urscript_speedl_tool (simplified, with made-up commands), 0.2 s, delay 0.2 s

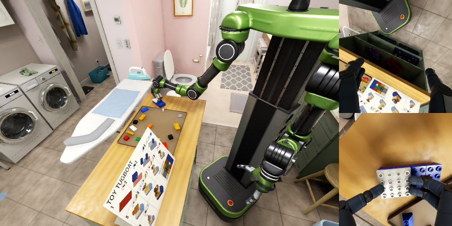R -171 849 1198, 1 100 -3, 63 -3 -78, 44, tips 0 -30 126, 12 32 130, -12 32 130. L 300 717 324, -25 92 31, -6 31 -95, 126, tips 0 75 145, 12 -74 147, -12 -74 147. Base. Camera 880, -4 65 76, 100 6 0

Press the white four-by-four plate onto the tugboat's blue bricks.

right: speedl(in_tool([-0.011, 0.008, -0.058, 0.00, 0.00, 0.00]), a=5)
right: rq_move(155)
right: set_thumb([0.000, 0.000, 0.000])
right: set_index([0.000, 0.000, 0.000])
right: set_middle([0.000, 0.000, 0.000])
left: speedl(in_tool([0.002, 0.001, -0.001, 0.00, 0.00, 0.00]), a=5)
left: rq_move(0)
left: set_thumb([0.000, 0.000, 0.000])
left: set_index([0.000, 0.000, 0.000])
left: set_middle([0.000, 0.000, 0.000])
set_base([0.000, 0.000, 0.00])
